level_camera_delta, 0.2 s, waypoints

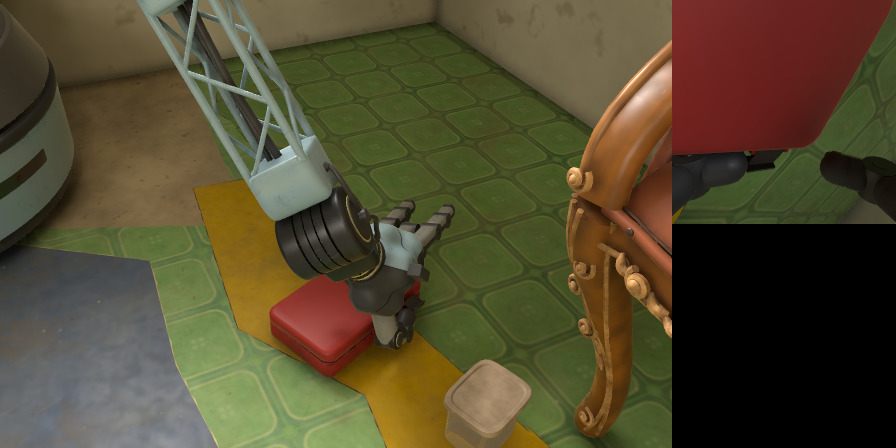R 118 662 664, 45 77 45, 21 -58 79, 49, tips 0 -37 158, 30 125 157, 0 35 160, -30 122 159. Camera 716, 1 63 78, 100 -1 0

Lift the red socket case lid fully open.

R503496498500500500499t500501500i500499501m500500500r500504496
